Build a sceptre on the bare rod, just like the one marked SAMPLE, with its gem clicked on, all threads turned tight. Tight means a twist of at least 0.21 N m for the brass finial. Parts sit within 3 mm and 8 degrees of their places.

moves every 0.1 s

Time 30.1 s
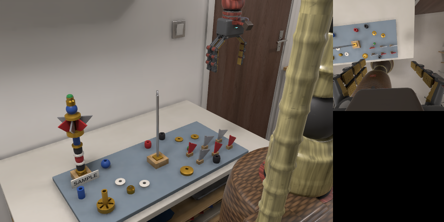C527 R556584506500600500583500555132e578468415

R501499499
B497503500
B489510500
B479519500
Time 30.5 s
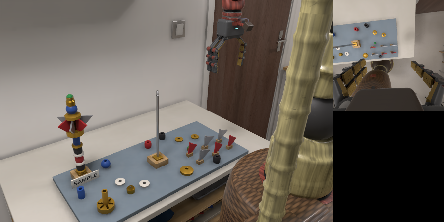C527 R556585503500600499583501555132e577468413

R499496494 B471527500
B466532499
B466532499
B469529500
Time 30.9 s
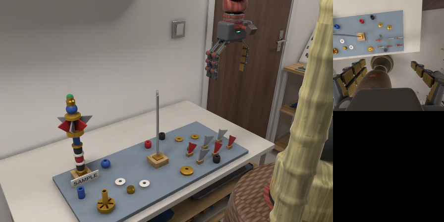C527 R553584483500600500583500555132e575468395

B477522500
B487513500
hold
hold
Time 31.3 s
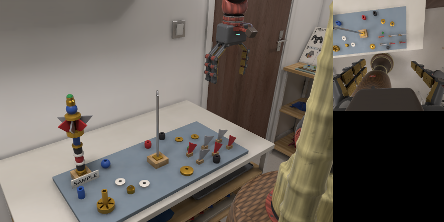C527 R551584477500600500583500555132e573468388

hold
hold
hold
hold
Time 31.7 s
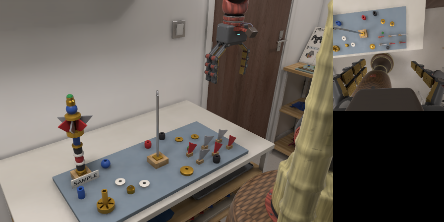C527 R552584477500600500583500555132e573468387

hold
hold
hold
R501503499e499505502
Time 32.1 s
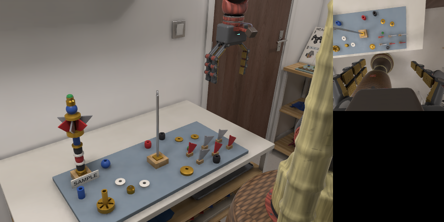C527 R551584478500600500583500555132e573468387

R501509498e499512502
R501517498e499519502
R500523499e499523504
R500527499e499524505
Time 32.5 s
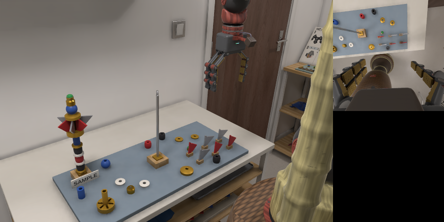C527 R551593477500600500583500555132e573474387

R501524499e499523504
R501520499e499522502
R501519499e499522502
R500521499e499523503
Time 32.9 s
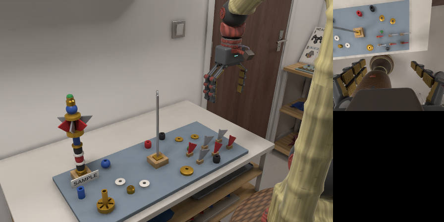C527 R552602477500600500583500555132e573484388

R500520499e499523503
R500520499e499523502
R501520499e499523502
R501521499e499523503
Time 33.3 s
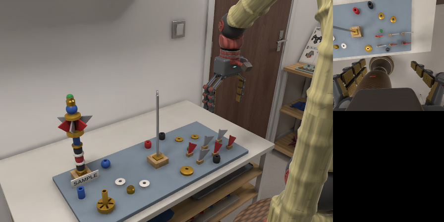C527 R552612477500600500583500555132e573493388

R501517499e500522502
R500511499e500519500
hold
hold
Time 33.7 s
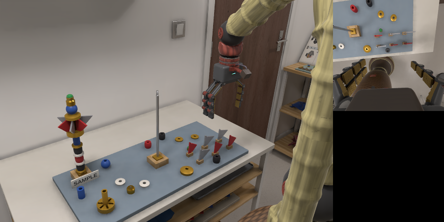C527 R551616477500600500583500555132e573500387

R501498500
hold
hold
R497504508500495500460
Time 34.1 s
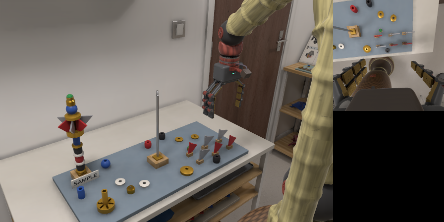C527 R552616478500600500583500556132e573500387

R493509518500489500460
R487517532500482500460
R483523543501477500500
R479527550501473500500
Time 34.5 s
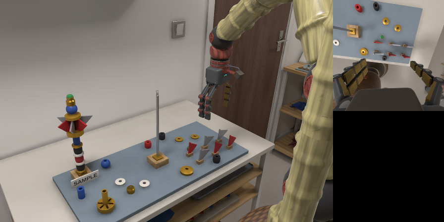C527 R546624492501600499565500576126e569504401

R478529553501471501460
R479529552501471501460
R480529549502472501460
R483527541502476501460
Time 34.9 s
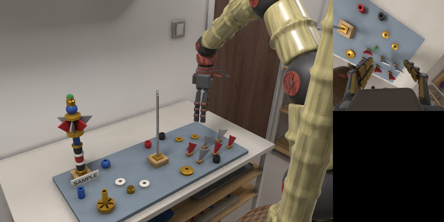C527 R537636513500600498529501596093e562516423

R486525532502481501460
R491520521502488500460
R495515512502493500465
R498507504
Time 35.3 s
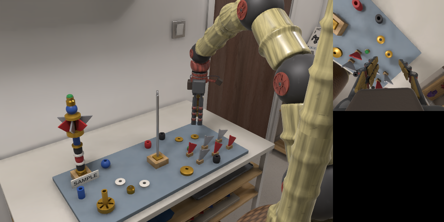C527 R534645522500600499514501599062e559525433

hold
R500498499
hold
hold
hold
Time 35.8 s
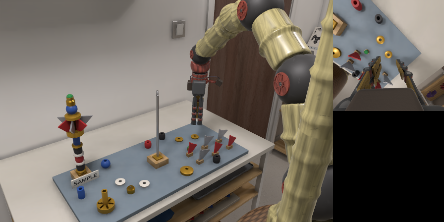C527 R534645522500600500514500599049e559525434

R500498498
R500497498
R499497498
hold
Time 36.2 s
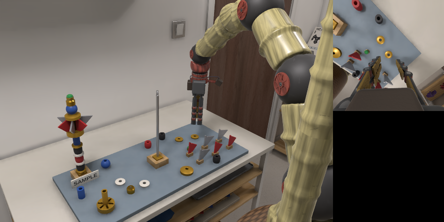C527 R533645522500600500514500599049e559525433

hold
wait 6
R500507499500499500500
R499517499
R498526499
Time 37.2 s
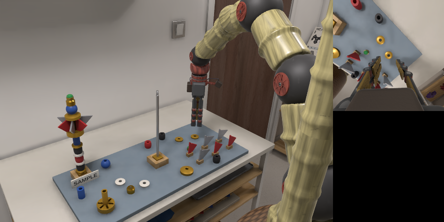C527 R533648522500600500513500599049e558526435

R498529499
R499530499
R500529498
R500522499501500501500
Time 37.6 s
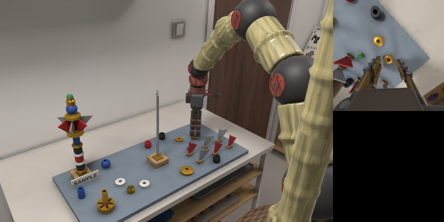C527 R533661522500600499513500599049e557532439

R500516498
R501506499
hold
R500498499
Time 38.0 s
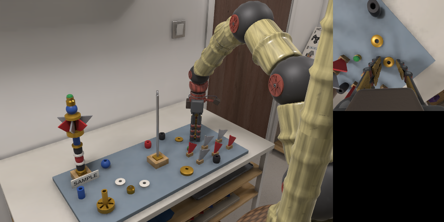C527 R533665522499600500513500599049e557534441

hold
R500498499500500500483
R500498499
hold
hold
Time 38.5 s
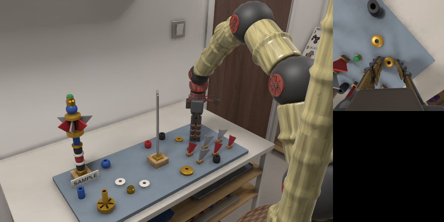C527 R533666522499600500513500599042e557534441

hold
hold
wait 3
R497488495
R494477490
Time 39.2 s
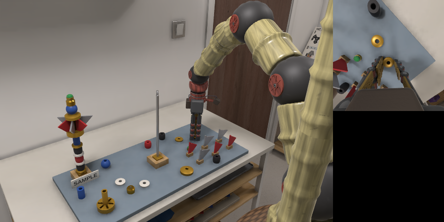C527 R532665521499600500513500599034e557533440

R489462482
R486455474
R483448470
R481446468
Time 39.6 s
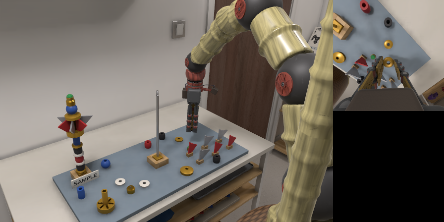C527 R527648512499600501513499599034e557522428

R481445467
R480446466
R480446466
R480446466
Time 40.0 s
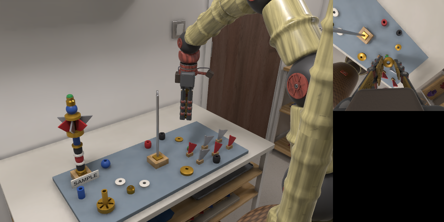C527 R519626499500600501513499599034e557511412

R481447466
R481447466
R481447466
R481449468
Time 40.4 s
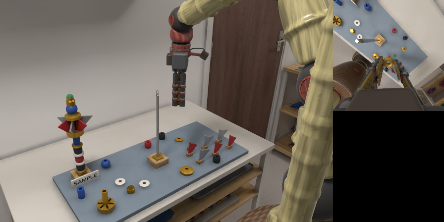C527 R511605485500600501513499599034e560503397

R484455472
R487463477
R491472483
R494480488499500500500
